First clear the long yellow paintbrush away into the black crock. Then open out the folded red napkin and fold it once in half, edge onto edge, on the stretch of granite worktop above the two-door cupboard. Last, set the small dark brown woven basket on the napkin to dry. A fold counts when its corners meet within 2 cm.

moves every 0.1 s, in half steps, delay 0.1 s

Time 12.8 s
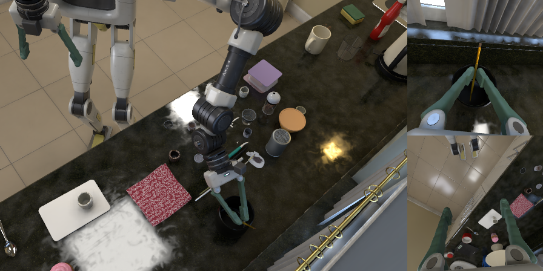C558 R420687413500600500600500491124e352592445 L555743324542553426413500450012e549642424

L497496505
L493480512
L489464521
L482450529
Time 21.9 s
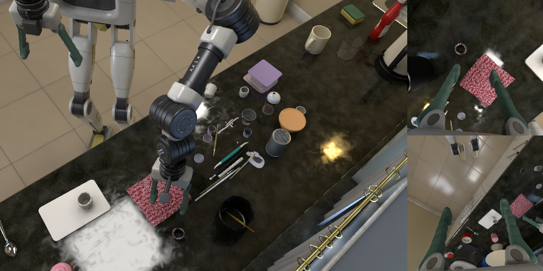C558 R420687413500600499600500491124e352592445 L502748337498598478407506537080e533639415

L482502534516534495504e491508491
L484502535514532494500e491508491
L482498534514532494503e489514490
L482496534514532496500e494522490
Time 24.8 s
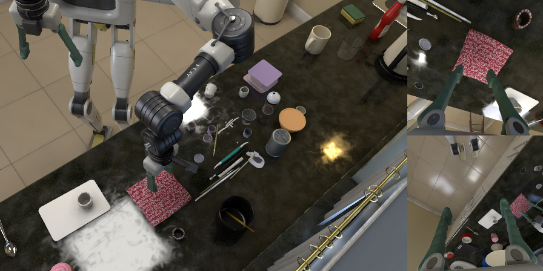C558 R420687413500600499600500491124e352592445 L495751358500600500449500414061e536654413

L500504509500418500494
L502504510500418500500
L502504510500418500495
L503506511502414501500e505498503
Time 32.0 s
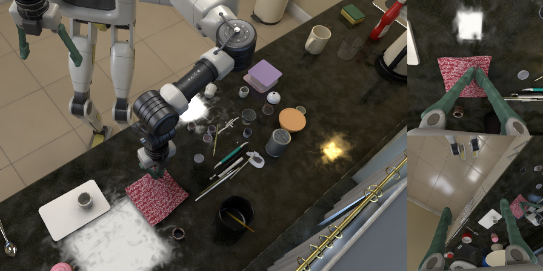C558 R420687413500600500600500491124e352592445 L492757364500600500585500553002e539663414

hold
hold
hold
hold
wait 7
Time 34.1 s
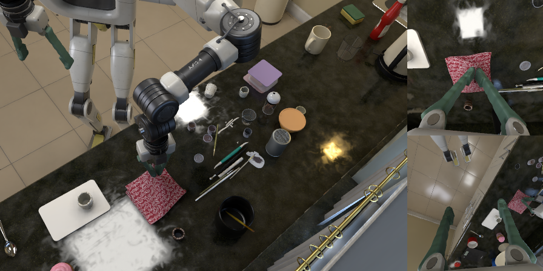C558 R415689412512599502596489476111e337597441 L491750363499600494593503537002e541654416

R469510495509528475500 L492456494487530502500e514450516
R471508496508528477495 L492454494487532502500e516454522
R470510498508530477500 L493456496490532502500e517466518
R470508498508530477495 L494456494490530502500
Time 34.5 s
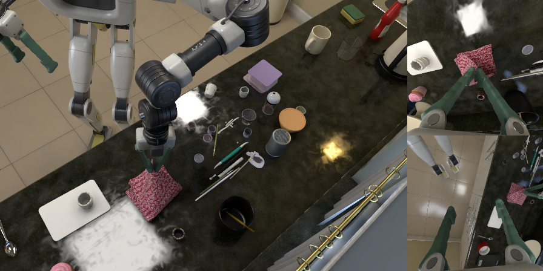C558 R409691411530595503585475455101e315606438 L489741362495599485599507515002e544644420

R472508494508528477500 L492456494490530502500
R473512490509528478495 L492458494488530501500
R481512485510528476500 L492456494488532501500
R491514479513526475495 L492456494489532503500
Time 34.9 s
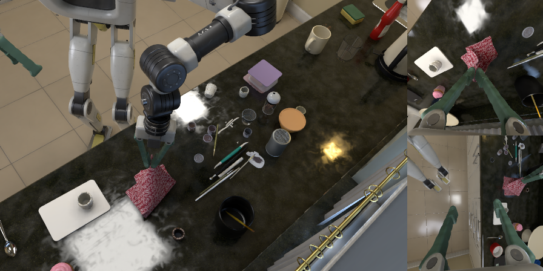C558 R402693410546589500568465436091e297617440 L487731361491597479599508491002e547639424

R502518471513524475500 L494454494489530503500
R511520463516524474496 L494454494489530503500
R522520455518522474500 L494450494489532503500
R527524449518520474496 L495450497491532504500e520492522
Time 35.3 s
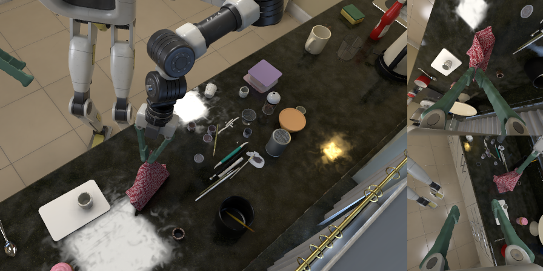C558 R402696404562579499547461421082e286631440 L486721360483595474594508468002e551635429

R536526444520520475500e502560479 L495448497490530506500e518494521
R540526442521518473496e510562473 L495448497490530506500e520496522
R545526440521518473500 L496444498492532507500
R543528439521518473495 L498444499494532508500
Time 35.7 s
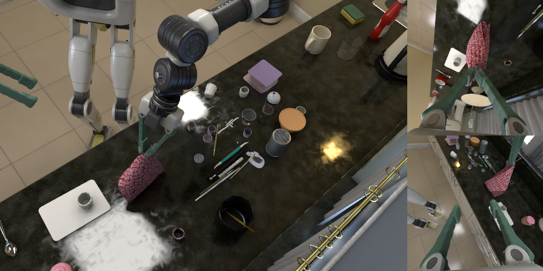C558 R409701393576565500528468410074e287644435 L484710359474592472584507446002e555633434

R543528439521518473500 L498442499493530510500
R544526437519518472496 L497442501491530509500
R544524437519518472500 L497442501492530507500
R543526439521518473496 L497442501494532508500
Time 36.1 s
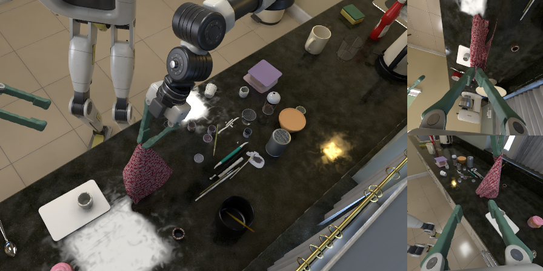C558 R419707379587549499511479403066e292660429 L484697359462589474569508428002e558631438

R543526439520518475500 L497442501493532510500
R540526442519516476500 L497442501493530510500
R532518452516514479500 L499440502491530509500e493488501
R522514467510512485500 L497440501492532507500
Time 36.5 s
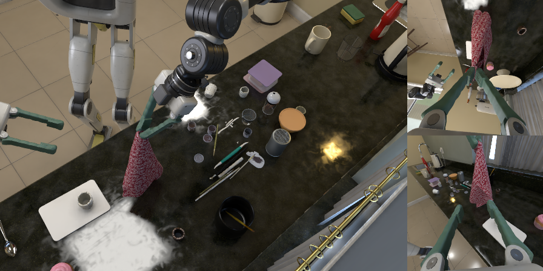C558 R428713366594533495497494400062e300675425 L484685359451585479550507414002e558628440

R511506483505506491500 L497442501494530508500
R504500493 L497440501494530508500
L498442504492530507500
R502500501500502500500 L499446502492530507500
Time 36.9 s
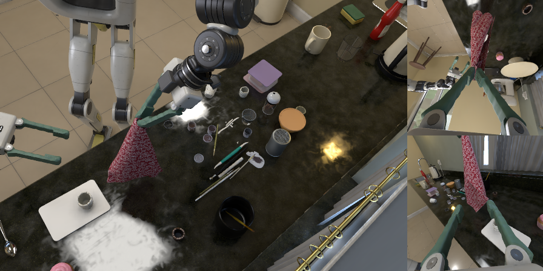C558 R431715362596526492492500400062e303682425 L483672359442580487528504404002e555623439

L499454502494524508500e471462498
L497466501495518504500
L500482500496510503500
L500494500
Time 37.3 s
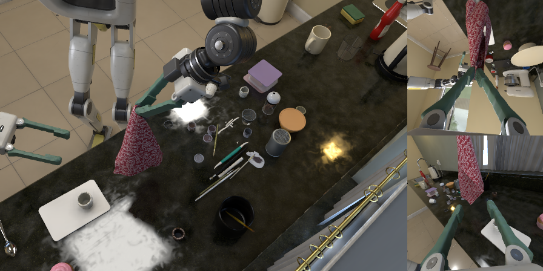C558 R431715362596526491491500400062e303682425 L483662360436577494510500401002e549615439

hold
hold
hold
hold
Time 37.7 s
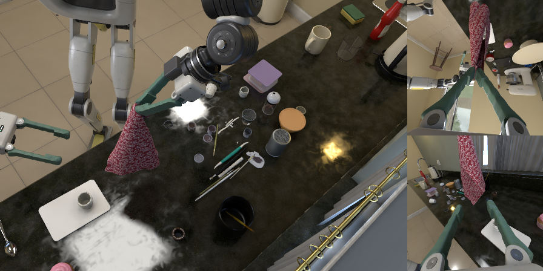C558 R431715362596526491491500400062e303682425 L483661360436576494509500400002e549615439

hold
hold
R500500500
hold
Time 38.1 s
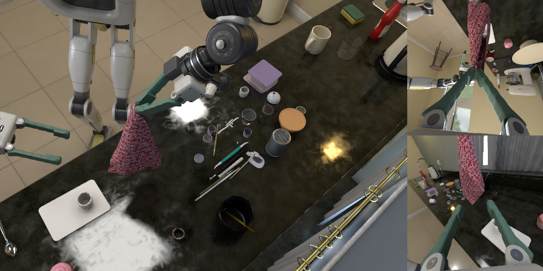C558 R431715362596526491491500400062e303682425 L483661360436576494509500400002e549615439

hold
hold
hold
hold
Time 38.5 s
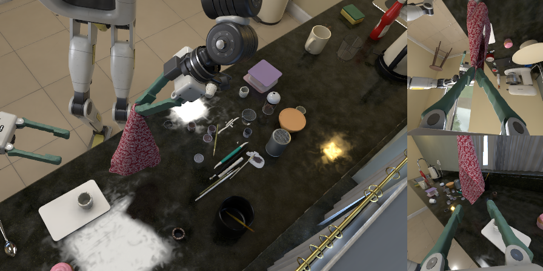C558 R431715362596526491491500400062e303682425 L483661360436576494509500400002e549615439

hold
hold
hold
hold
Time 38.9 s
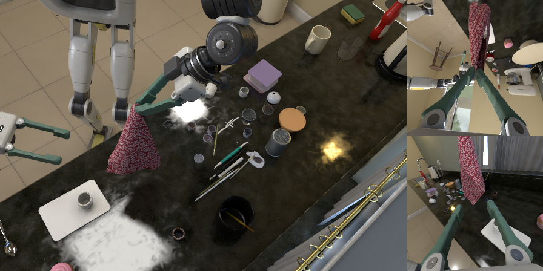C558 R431715362596526491491500400062e303682425 L483661360436576494509500400002e549615439

hold
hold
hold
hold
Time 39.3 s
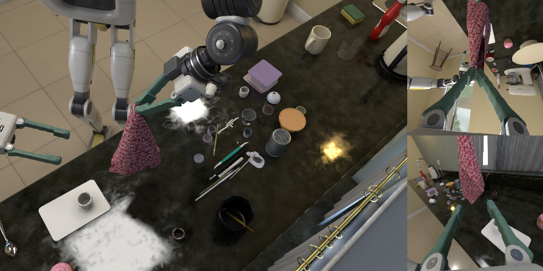C558 R431715362596526491491500400062e303682425 L483661360436576494509500400002e549615439

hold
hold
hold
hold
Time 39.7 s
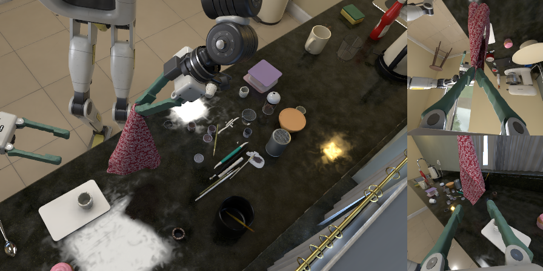C558 R431715362596526491491500400062e303682425 L483661360436576494509500400002e549615439

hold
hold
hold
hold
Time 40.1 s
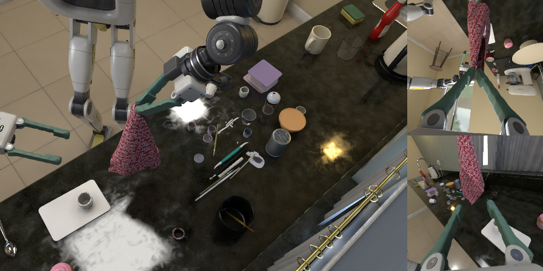C558 R431715362596526491491500400062e303682425 L483661360436576494509500400002e549615439

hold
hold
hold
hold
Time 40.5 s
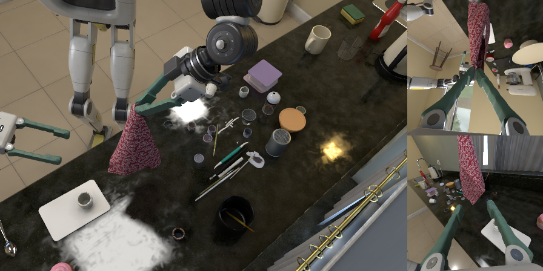C558 R431715362596526491491500400062e303682425 L483661360436576494509500400002e549615439

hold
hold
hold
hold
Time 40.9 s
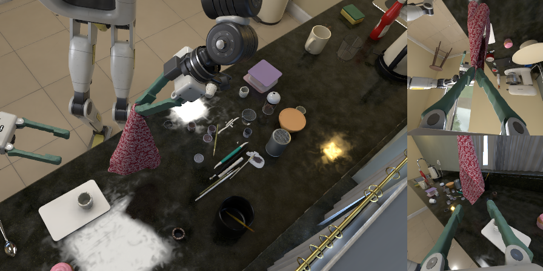C558 R431715362596526491491500400062e303682425 L483661360436576494509500400002e549615439

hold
L500500500496506500500
L500500500489514499500
L500500500481522497500
L500500500474532498500
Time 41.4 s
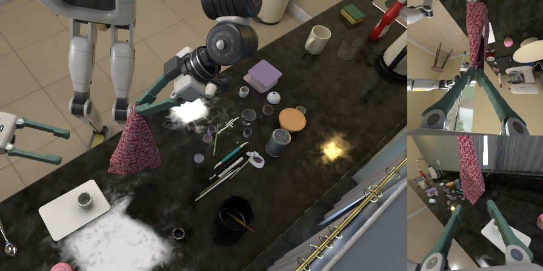C558 R431715362596526491491500400062e303682425 L483661360436576494504496400002e549615439

L500498500465542497500
L500500500459550496500
L500500500453556495500
L500500500450560496500
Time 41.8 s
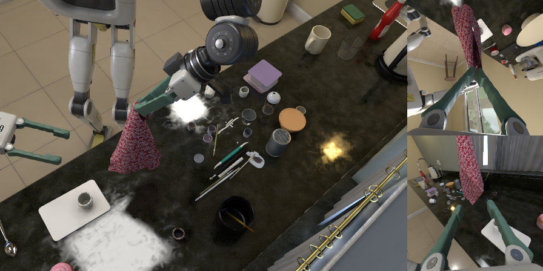C558 R431715362596526491491500400062e303682425 L483661360436577495474473407002e548612440

L500500500447562497500
L500500500446564496500
L500500500446562496500
L500498500447560497500
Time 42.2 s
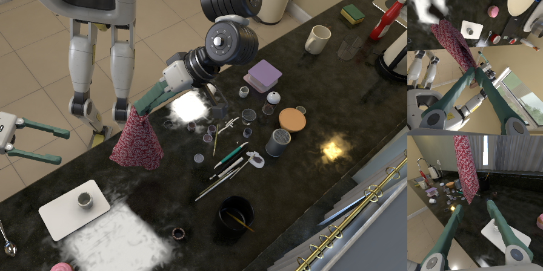C558 R431715362596526491491500400062e303682425 L483661360436577495438444445002e548609443

L500500500452558497500
L500500500454554496500
L500500500461546497500
L500498500468536497500
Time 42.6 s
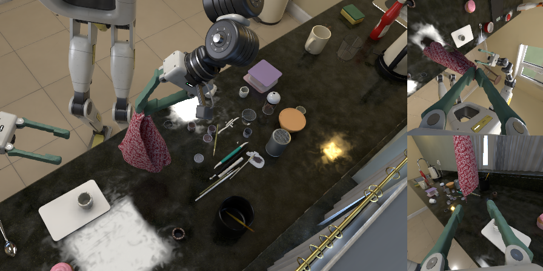C558 R431715362596526491491500400062e303682425 L483661360436577494423436499002e547606446

L500500500479526498500
L500500500487518500500
L501500498493508501500
Le502504496
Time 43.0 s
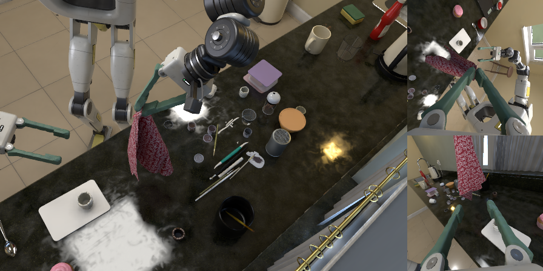C558 R431715362596526491491500400062e303682425 L483661360436577494425439526002e547605447

L502500501500500500500
hold
hold
hold
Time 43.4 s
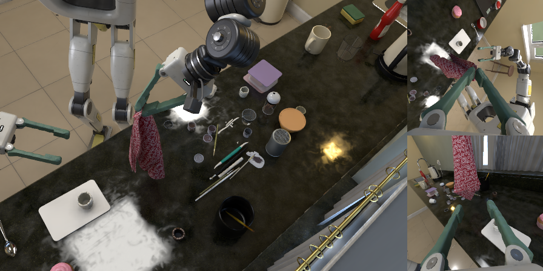C558 R431715362596526491491500400062e303682425 L483661360436576494426439528002e547605447

hold
hold
hold
hold
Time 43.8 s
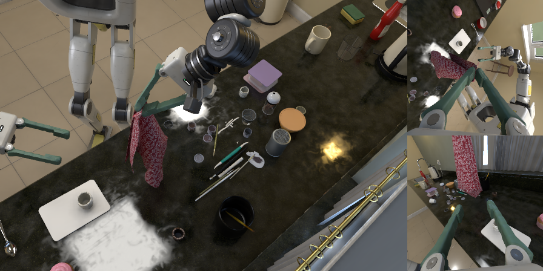C558 R431715362596526491491500400062e303682425 L483661360436576494425439528002e547605447

hold
hold
hold
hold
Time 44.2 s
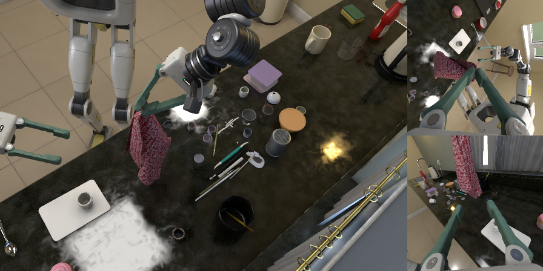C558 R431715362596526491491500400062e303682425 L483661360436576494425439528002e547605447

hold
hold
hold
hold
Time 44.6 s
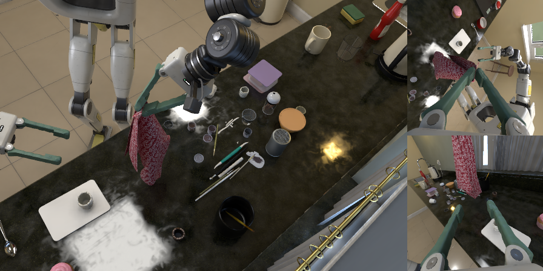C558 R431715362596526491491500400062e303682425 L483661360436576494425439528002e547605447

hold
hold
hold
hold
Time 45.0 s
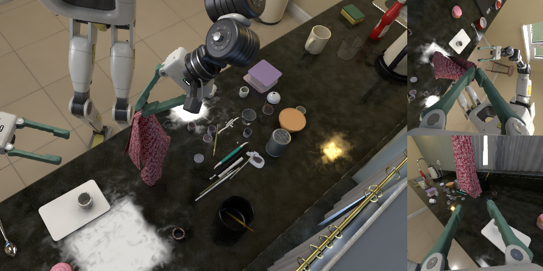C558 R431715362596526491491500400062e303682425 L483661360436576494425439528002e547605447

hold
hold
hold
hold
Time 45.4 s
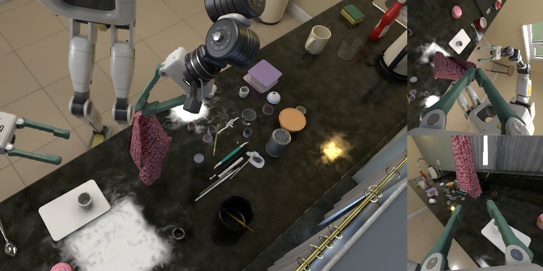C558 R431715362596526491491500400062e303682425 L483661360436576494425439528002e547605447

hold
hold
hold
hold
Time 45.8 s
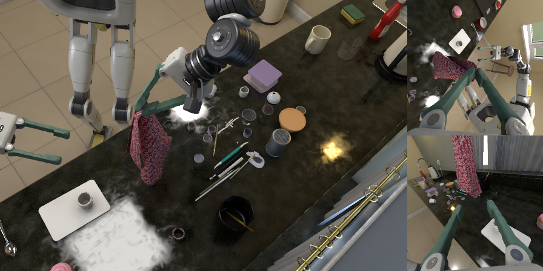C558 R431715362596526491491500400062e303682425 L483661360436576494425439528002e547605447

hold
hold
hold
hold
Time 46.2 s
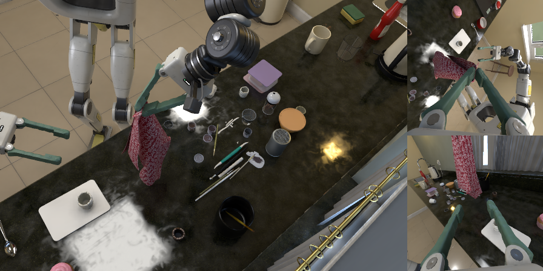C558 R431715362596526491491500400062e303682425 L483661360436576494425439528002e547605447

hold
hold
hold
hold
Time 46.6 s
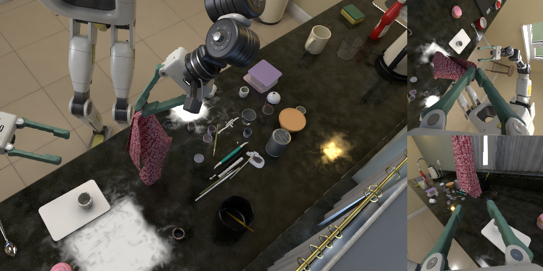C558 R431715362596526491491500400062e303682425 L483661360436576494425439528002e547605447

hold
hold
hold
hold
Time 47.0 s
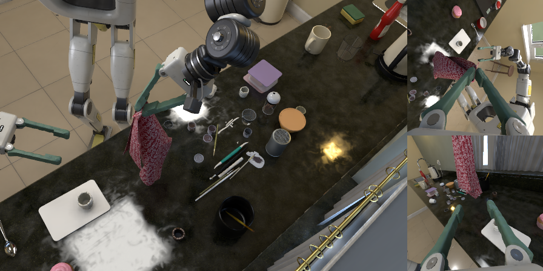C558 R431715362596526491491500400062e303682425 L483661360436576494425439528002e547605447

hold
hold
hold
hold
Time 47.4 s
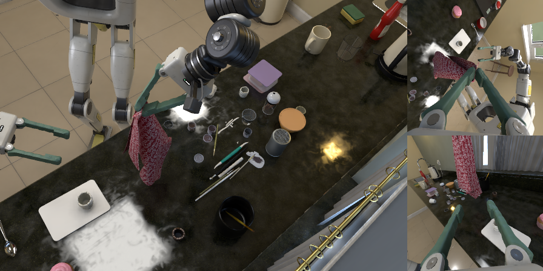C558 R431715362596526491491500400062e303682425 L483661360436576494425439528002e547605447

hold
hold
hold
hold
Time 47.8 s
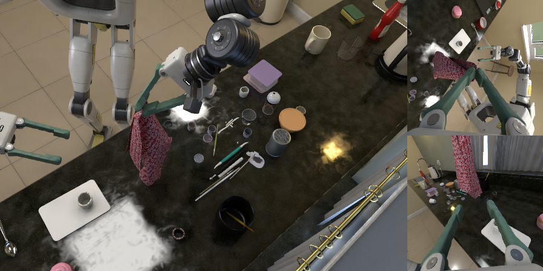C558 R431715362596526491491500400062e303682425 L483661360436576494425439528002e547605447

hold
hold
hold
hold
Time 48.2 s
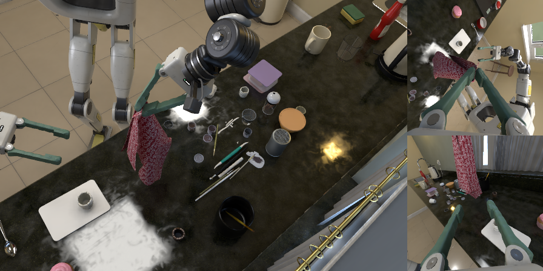C558 R431715362596526491491500400062e303682425 L483661360436576494425439528002e547605447

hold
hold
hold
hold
